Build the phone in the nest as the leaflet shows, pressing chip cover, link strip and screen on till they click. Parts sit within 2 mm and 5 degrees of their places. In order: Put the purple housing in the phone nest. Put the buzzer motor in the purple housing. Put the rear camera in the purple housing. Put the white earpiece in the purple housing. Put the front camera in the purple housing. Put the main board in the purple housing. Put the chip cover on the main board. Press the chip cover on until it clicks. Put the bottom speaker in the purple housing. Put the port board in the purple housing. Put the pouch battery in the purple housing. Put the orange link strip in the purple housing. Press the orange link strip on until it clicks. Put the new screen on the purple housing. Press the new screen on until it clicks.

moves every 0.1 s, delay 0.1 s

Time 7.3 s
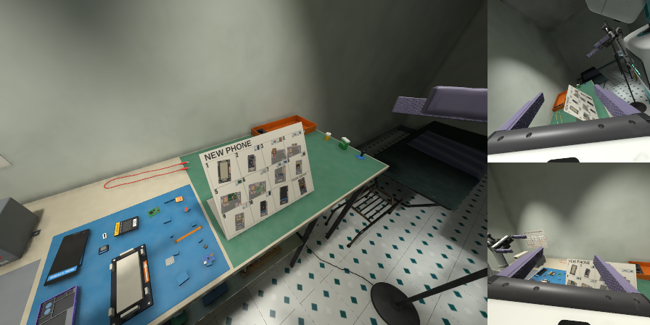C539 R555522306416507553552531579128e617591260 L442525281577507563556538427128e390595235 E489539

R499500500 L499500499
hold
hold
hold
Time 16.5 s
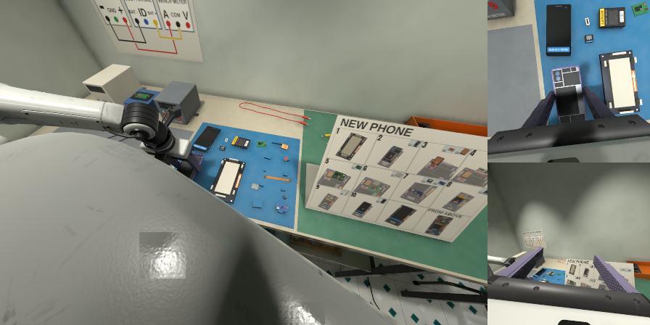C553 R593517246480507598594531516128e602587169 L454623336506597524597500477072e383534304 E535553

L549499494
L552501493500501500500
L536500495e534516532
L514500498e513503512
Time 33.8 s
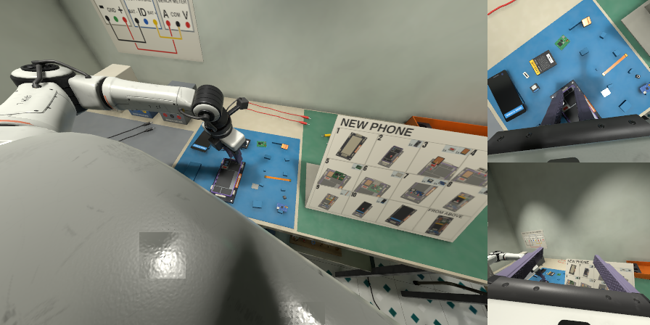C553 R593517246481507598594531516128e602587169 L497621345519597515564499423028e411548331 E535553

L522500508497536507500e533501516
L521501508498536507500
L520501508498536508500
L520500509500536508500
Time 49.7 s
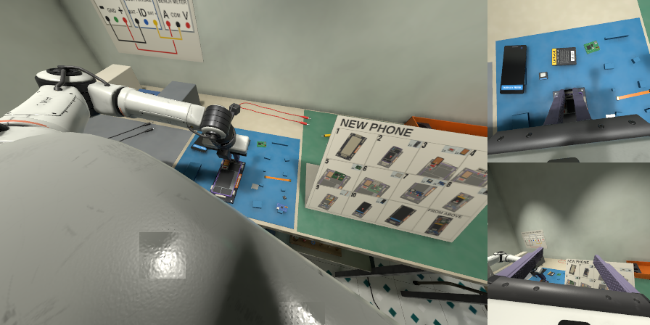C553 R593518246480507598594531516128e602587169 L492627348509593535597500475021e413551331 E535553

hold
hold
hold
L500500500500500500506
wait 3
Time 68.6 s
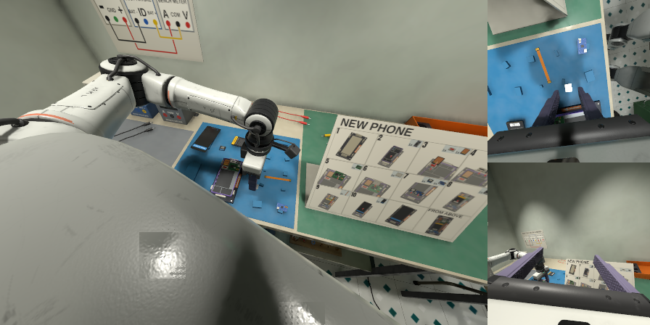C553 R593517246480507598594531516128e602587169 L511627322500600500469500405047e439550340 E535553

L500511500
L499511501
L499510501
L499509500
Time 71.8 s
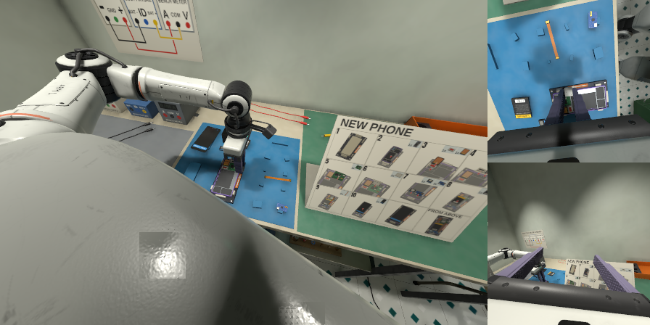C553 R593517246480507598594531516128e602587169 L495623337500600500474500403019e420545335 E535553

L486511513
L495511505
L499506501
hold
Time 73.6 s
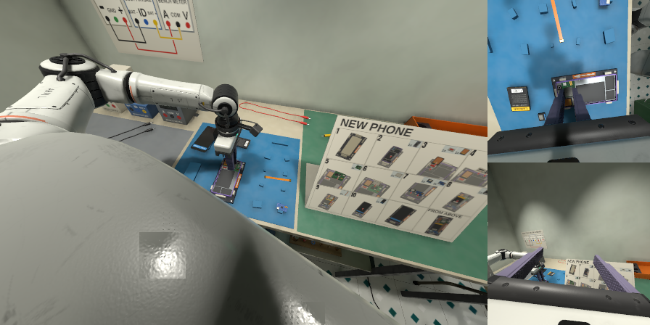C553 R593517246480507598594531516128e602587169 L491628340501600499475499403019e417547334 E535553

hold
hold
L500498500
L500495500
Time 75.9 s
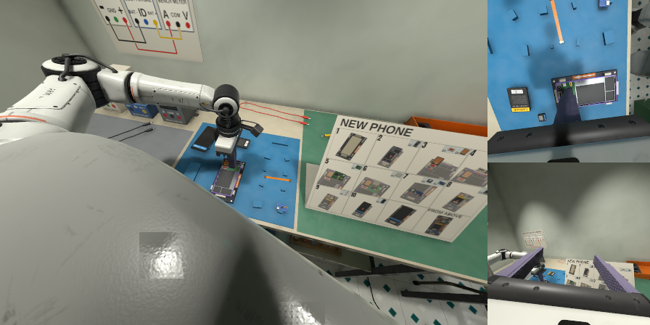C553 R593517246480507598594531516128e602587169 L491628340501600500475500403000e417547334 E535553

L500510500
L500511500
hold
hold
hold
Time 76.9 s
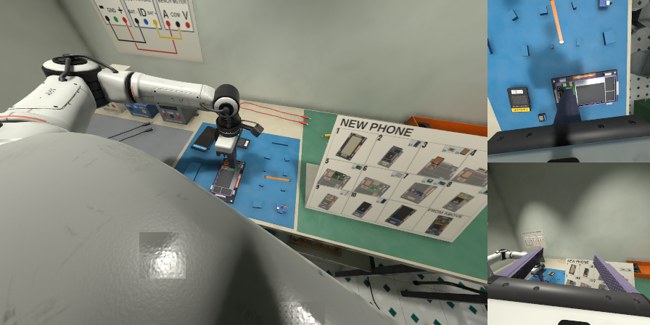C553 R593517246480507598594531516128e602587168 L491626340501600499475499403000e417546334 E535553

Le501493501
L500499500
hold
hold
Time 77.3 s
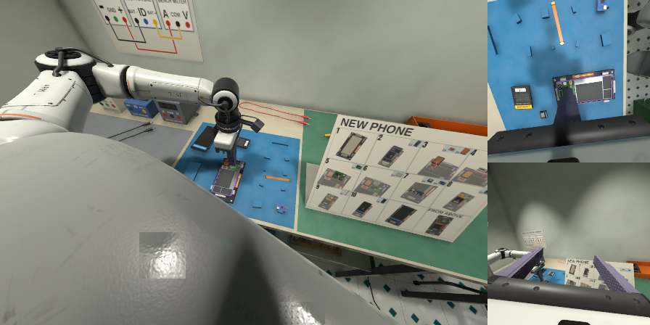C553 R593517246480507598594531516128e602586169 L491624340501600499475500403000e417544334 E535553

hold
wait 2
L497495507499500498531
L494491516499500496500
L488494531499500492500
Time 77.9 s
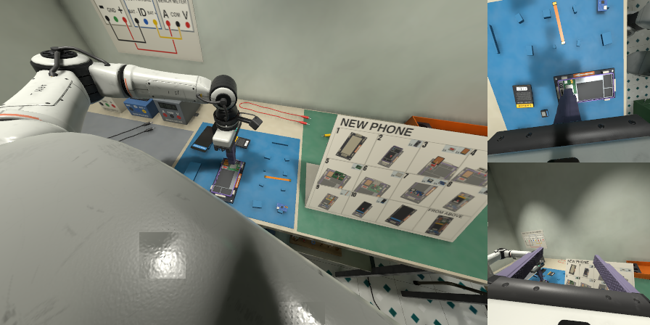C553 R593517246480507598594531516128e602587169 L490622343503600498475499403004e414544333 E535553

L484499542498500490500
L482502546497501489500
L484503543498501489500
L488506531499500492500
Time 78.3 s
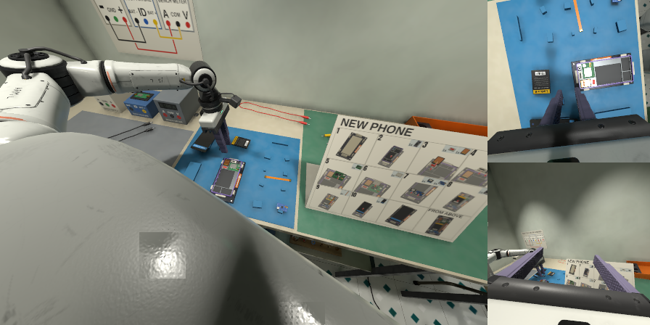C553 R593517246480507598594531516128e602587168 L482623363521598494474500403031e406543328 E535553

L493509517500500496500
L498507507500500498500
L500502502
hold
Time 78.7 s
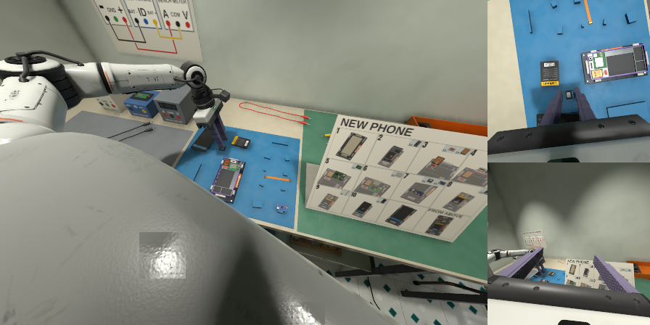C553 R593517246480507598594531516128e602587169 L481625366524597494474500403031e405544328 E535553

hold
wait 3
L500506500
L499513500
L499516499
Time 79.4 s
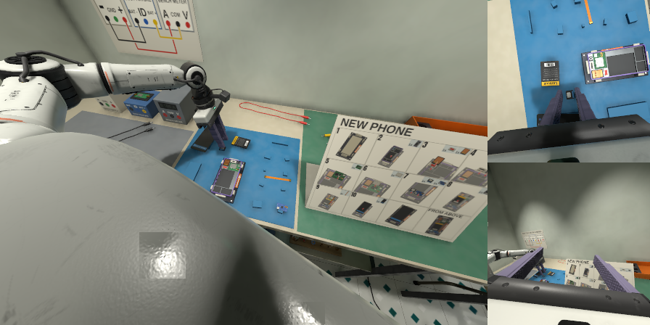C553 R593517246480507598594531516128e602587169 L481628366523597494474500403031e406545328 E535553

L500514500
L500511500
L500508500
L500504500
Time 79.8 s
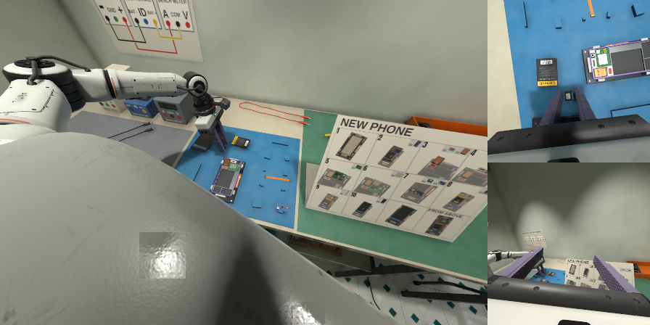C553 R593517246480507598594531516128e602587169 L481633366524597494474500403031e407546328 E535553

hold
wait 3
L500500500500500500497
hold
hold
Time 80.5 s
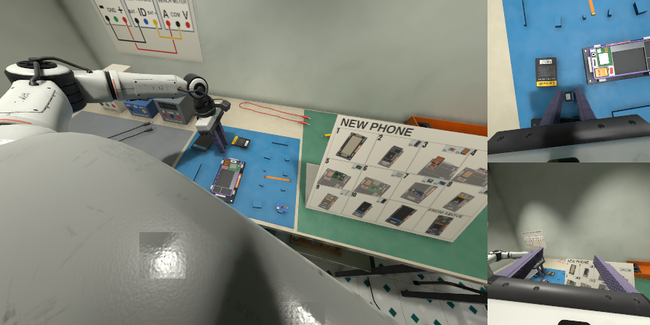C553 R593517246480507598594531516128e602587169 L481633366524597494474500403031e407546328 E535553

hold
L500500500500500500497
hold
L500500500500500500497
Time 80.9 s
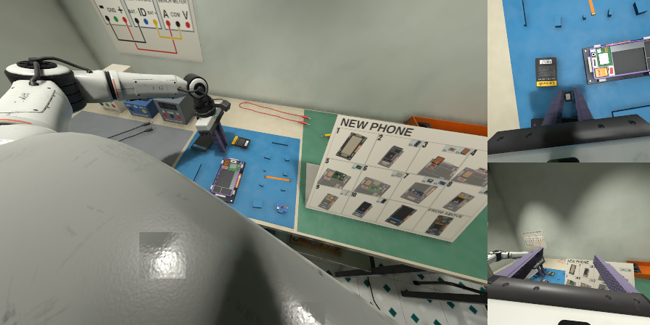C553 R593517246480507598594531516128e602587169 L481633366524597494474500403022e407546328 E535553

hold
L500500500500500500497
hold
L500495500
L500487500
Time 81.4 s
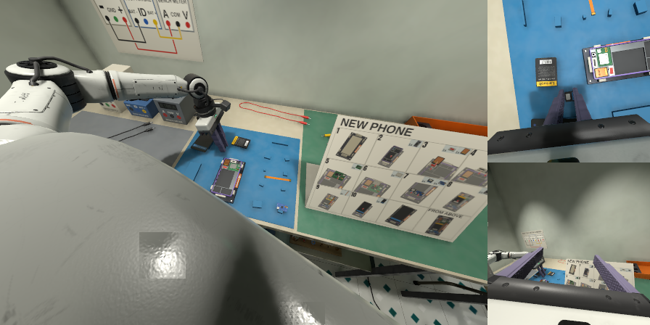C553 R593517246480507598594531516128e602587168 L481632366524597494474500403022e406546328 E535553

L500478495
L500472486
L500477472
L500489457
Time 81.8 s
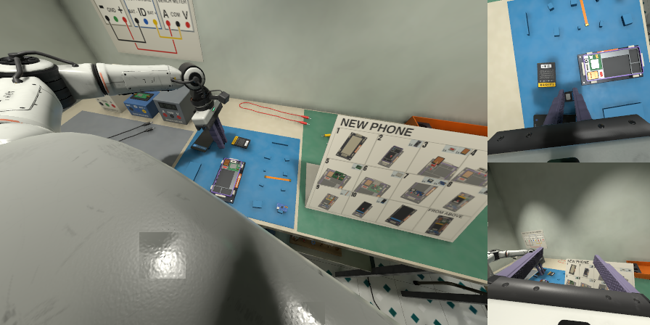C553 R593517246480507598594531516128e602587169 L481622357524597494475501403022e402543325 E535553

L501498448
L501501446
L500500446
L500500447
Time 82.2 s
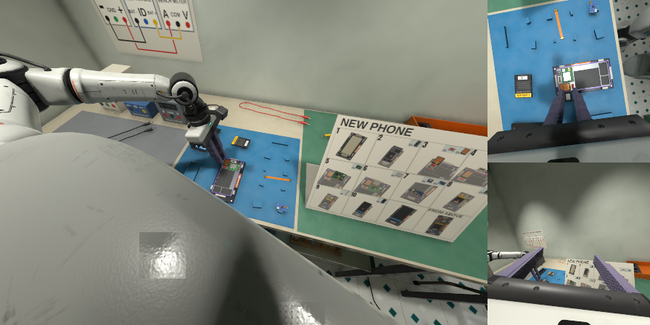C553 R593517246480507598594531516128e602587169 L481622334524597495475501403022e395541319 E535553

L500501449
L500502453499499500500
L500505465
L500510481
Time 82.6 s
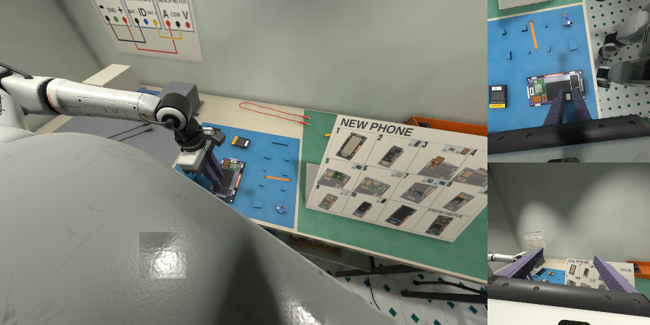C553 R593517246480507598594531516128e602587169 L481623317524597495476501403022e392541316 E535553

L500510492
hold
hold
hold
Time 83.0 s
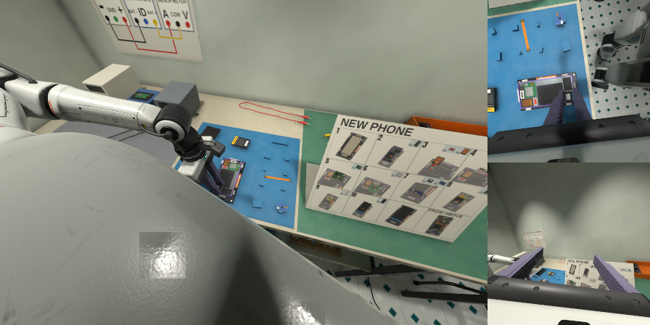C553 R593517246480507598594531516128e602587169 L481625315524597494475500403022e392542316 E535553

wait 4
L500503501500500501500
L500506501
L500505501
hold
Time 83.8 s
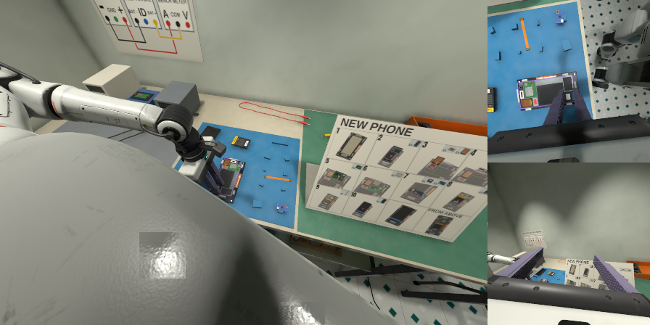C553 R593517246480507598594531516128e602587168 L481627315523597494476500403022e393542317 E535553

hold
L500500499
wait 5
L500500499
hold
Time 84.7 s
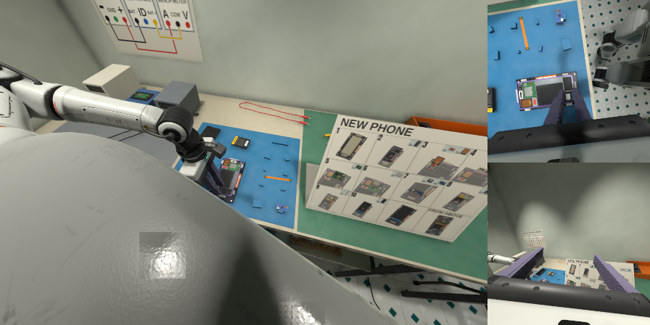C553 R593517246480507598594531516128e602587169 L481627315523597494475500403022e393542317 E535553

hold
hold
L500500500500500500506
hold
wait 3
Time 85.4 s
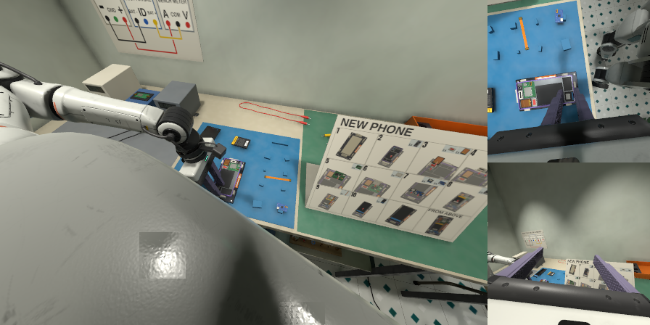C553 R593517246480507598594531516128e602587169 L481627315523597494475500403028e393542317 E535553

hold
L500495500
L502487500
L512485497500501500500
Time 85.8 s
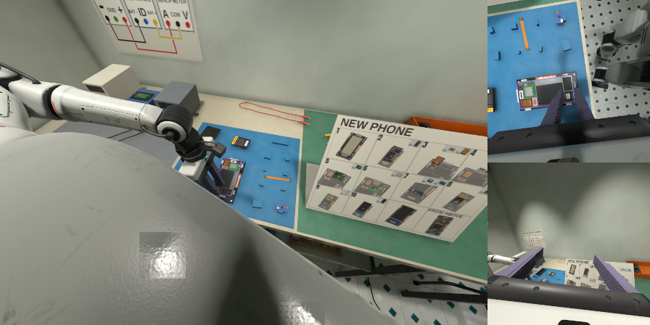C553 R593517246480507598594531516128e602587169 L481624315523597494475500403028e393542317 E535553

L528490493500502500500e528504525
L541496489500502500500e543511534
L548499488500503500500e553512536
L550501485500503500500e558515532
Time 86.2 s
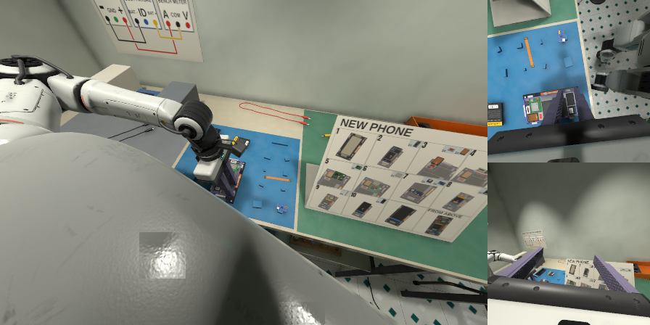C553 R593518246481507598594531516128e602587169 L497622311522597493472500404028e409546330 E535553

L551501486501503500500e560513527
L551501486500503499500e559512519
L551501487500503499500e559510513
L548502486500503499500e554508508
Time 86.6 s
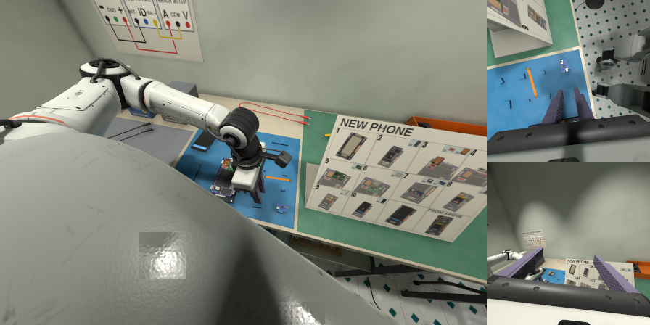C553 R593517246481507598594531516128e602587169 L520622305522597492468500405028e436551339 E535553

L543502487e549506503
L533504491500502499500
L520508495
L509508498
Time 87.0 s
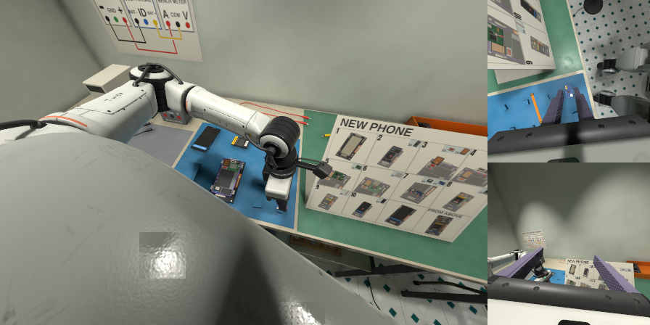C553 R593517246481507598594531516128e602587169 L535625300522597492465500406028e453554340 E535553

L503504500
hold
L500500500
hold
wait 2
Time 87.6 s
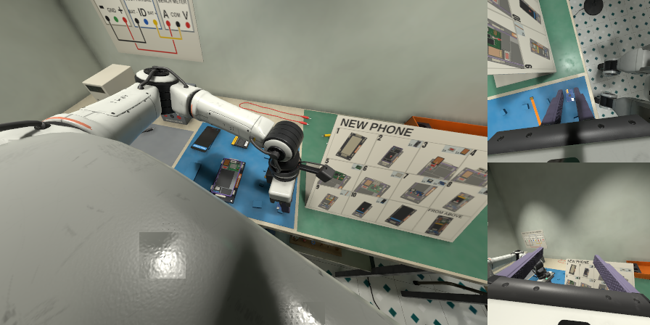C553 R593517246480507598594531516128e602587169 L535626300522597492465500406028e453555339 E535553

hold
L499508500500500500503
L498515500
L499516500
L499512500
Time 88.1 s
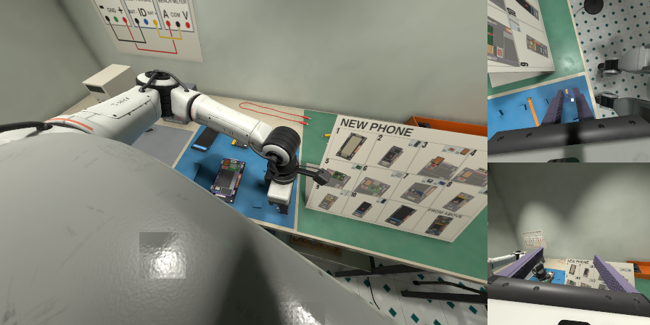C553 R593517246480507598594531516128e602587169 L535630300522597492465500406028e453557339 E535553

L500506501
hold
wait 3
L500501500500500500497
hold
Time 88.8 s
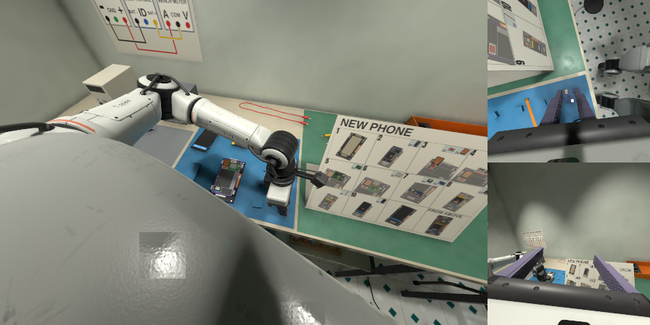C553 R593517246480507598594531516128e602587169 L535632300522597491465500406031e453558339 E535553

hold
L500501501500500500497
hold
L500501501500500500497
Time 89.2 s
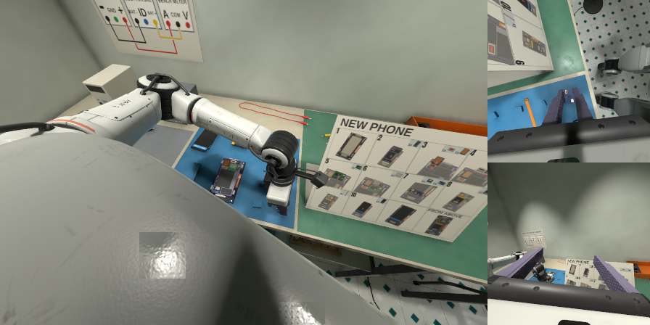C553 R593517246480507598594531516128e602587169 L535632300522597491465499406022e452558339 E535553

hold
L500501501501500500497
hold
hold
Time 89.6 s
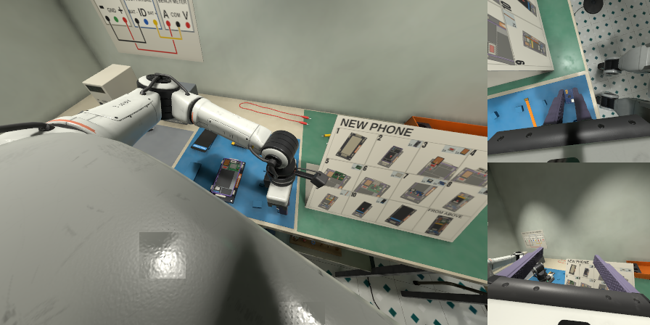C553 R593517246480507598594531516128e602587169 L535632300522597491465500406022e453558339 E535553

L500496501
L500486501
L492478502500499499500
L476477506500498500500
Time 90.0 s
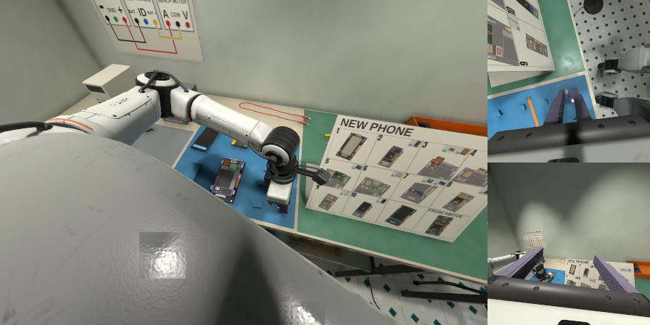C553 R593517246480507598594531516128e602587169 L532625301523597492466500406022e450555339 E535553

L460483511500497500500
L450492514500497500500
L445499515500497500500
L443501515500497501500
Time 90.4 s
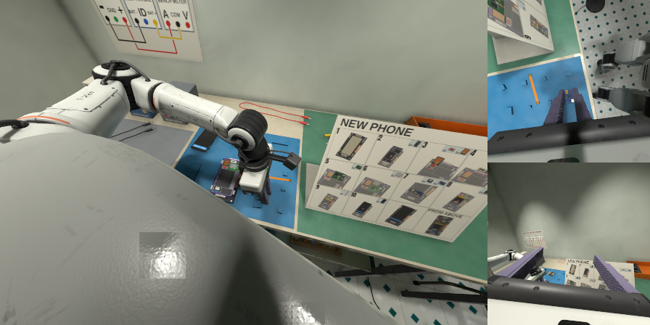C553 R593517246480507598594531517128e602587169 L513622306524597493470501405022e427551337 E535553

L445500514500497501500
L449501513499497501500
L461504511499497501500
L477510506500498501500
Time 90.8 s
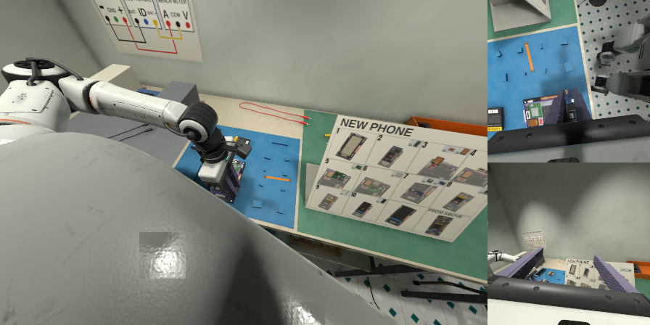C553 R593517246480507598594531517128e602587169 L490623313524597494475500403022e402545325 E535553

L490511503
L497505501
hold
L500500500
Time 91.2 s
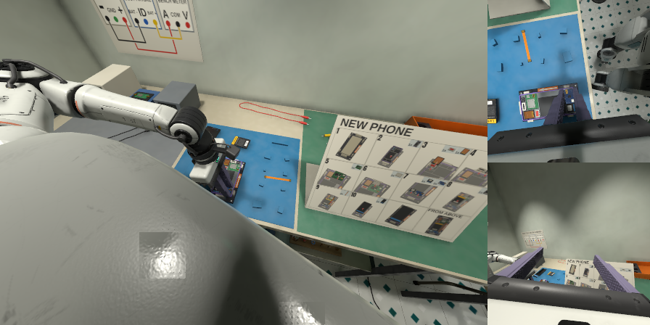C553 R593517246480507598594531516128e602587169 L489625313523597494475500403022e400545323 E535553

hold
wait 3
L500502500500500499500
L500503501499500498500
L500504501
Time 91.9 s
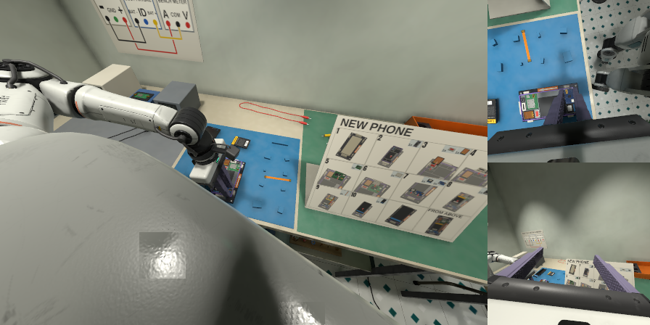C553 R593517246480507598594531516128e602587169 L489626313525597493475500403022e399545323 E535553

L500503501499500499500
L500502500
hold
hold
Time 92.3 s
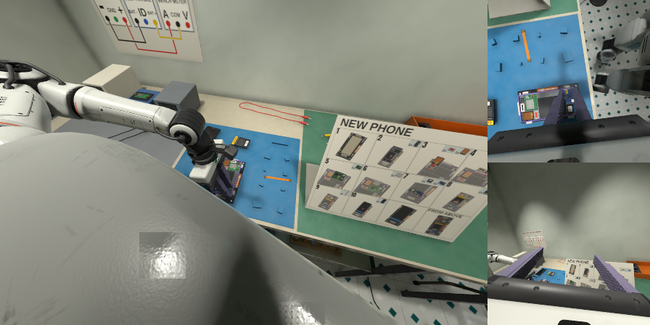C553 R593517246480507598594531516128e602587169 L489627313525597493475499403022e399545322 E535553

hold
hold
L500500500500500499506
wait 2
L500500500
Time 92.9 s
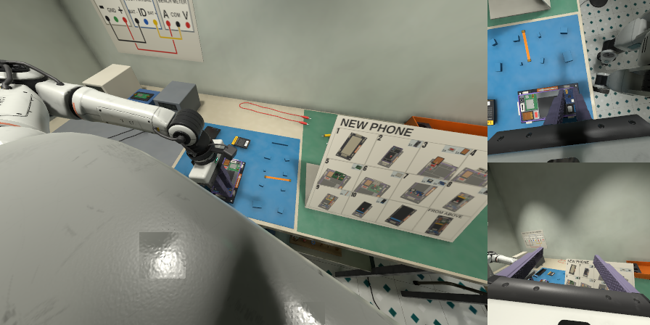C553 R593517246480507598594531516128e602587169 L489627313526596493475500403022e398545322 E535553

hold
hold
L500495501500499500500
L501485504500497500500
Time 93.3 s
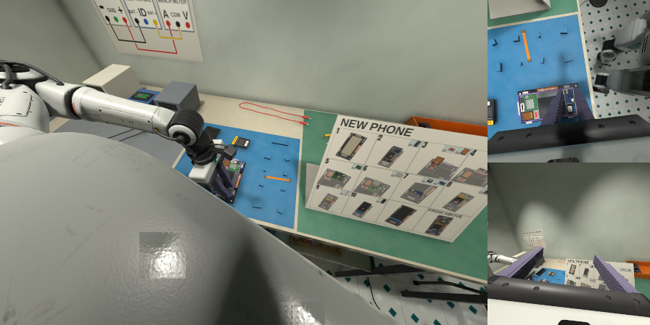C553 R593517246480507598594531516128e602587169 L489626313526596493475500403028e398545322 E535553

L504483516500489500500
L508491535500477499500
L509498549500468498500
L510500554501464497500e509498507
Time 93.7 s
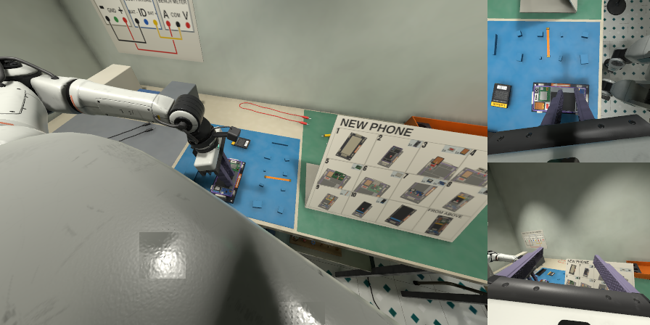C553 R593517246480507598594531516128e602587169 L492622330529596503513499401028e398544322 E535553

L510500556501463497500
L510500557502462497500
L509501557502462498500
L509500557502462498500
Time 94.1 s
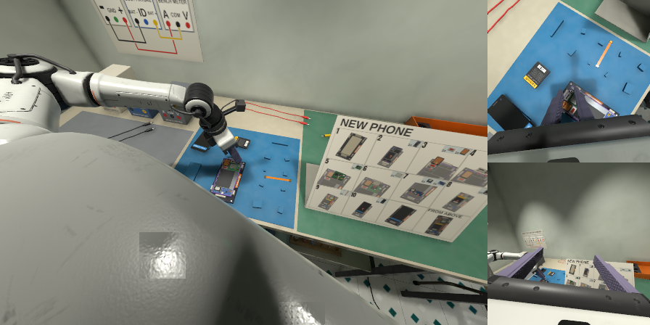C553 R593517246481507598594531516128e602587169 L496622352526595519559500420028e405545327 E535553

L508500554503464499500
L507502550503466499500
L505505540503473499500
L503508526502483499500
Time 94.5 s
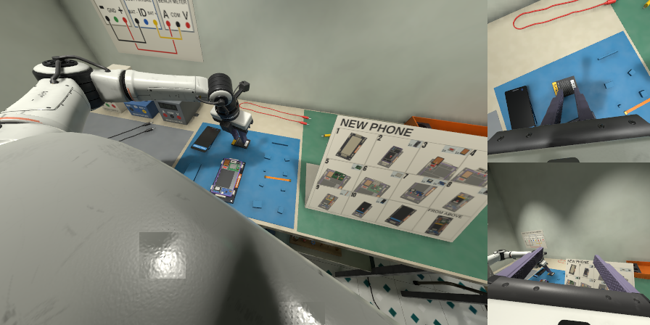C553 R593517246481507598594531516128e602587169 L499623374514594532592500460028e417548333 E535553

L501508513501491500500
hold
L500501501
L500500500501500500500
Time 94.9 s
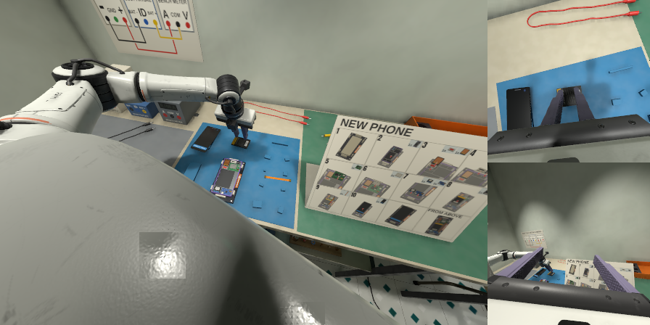C553 R593517246481507598594531516128e602587169 L499625376512593533594500465028e419550335 E535553

hold
hold
hold
hold
L500504499500500500540
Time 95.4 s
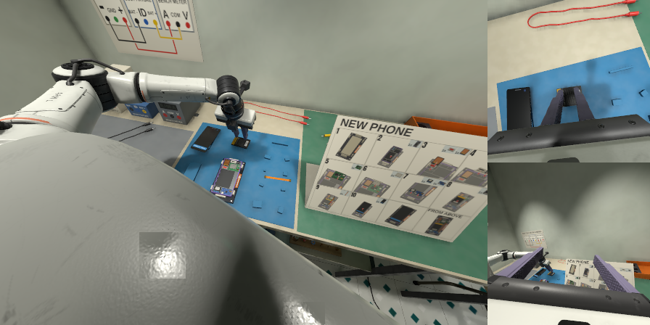C553 R593517246480507598594531516128e602587169 L499625376512593534594500465028e419550335 E535553

L500508499500500500540
L500510499500500500540e502500501
L500510499500500500540
L500509500500500500540
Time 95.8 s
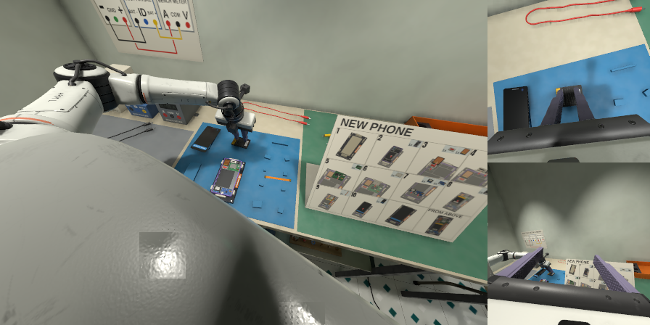C553 R593517246481507598594531516128e602587169 L499629376512593534594500465049e420550335 E535553

L500508500500500500532
L500505500
hold
hold
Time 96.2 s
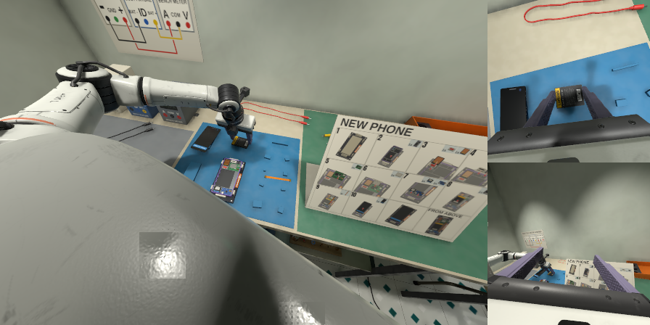C553 R593517246480507598594531516128e602587169 L499631376512593534594500465081e420551335 E535553

hold
hold
L500500500500500500496
hold
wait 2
